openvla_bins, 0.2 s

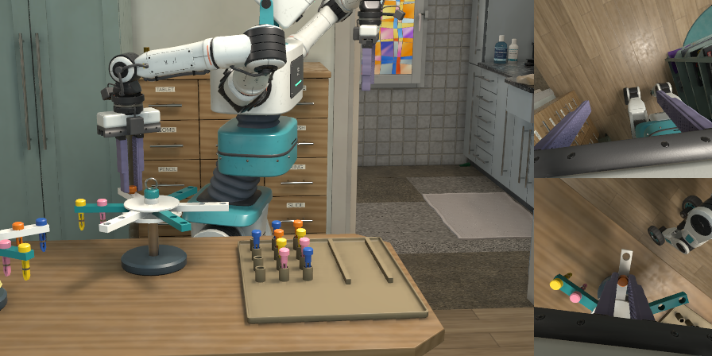R -298 17 1786, 0 97 26, 85 -13 51, 19. L 289 -272 2324, 0 97 25, -20 25 -95, 128. Base. Camera 620, 0 -97 -25

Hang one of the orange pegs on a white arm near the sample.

128 130 128 128 128 128 67 128 128 128 128 128 128 255 128 128 128
